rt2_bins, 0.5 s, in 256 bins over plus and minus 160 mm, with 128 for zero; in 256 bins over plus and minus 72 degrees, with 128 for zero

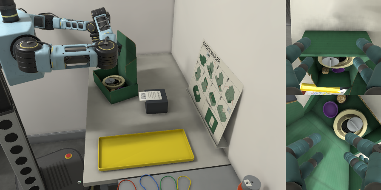R 475 -30 1010, 20 -5 -98, -68 72 -17, 36, tips 18 -26 131, 19 26 131, -19 26 131, -19 -26 131. L 473 149 878, 1 -34 -94, 100 0 1, 70, tips 18 43 131, 19 -43 131, -19 -43 131, -19 43 131. Base. Camera 31 -1159 1615, 39 71 -59, 87 -49 -1

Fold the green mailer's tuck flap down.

0 144 113 180 118 119 177 179 128 129 128 128 128 128 128 128 128 128 128 128 128 128 128 128 128 128 95 128 128 128 128 128 128 128 128 128 128 128 128 128 128 128
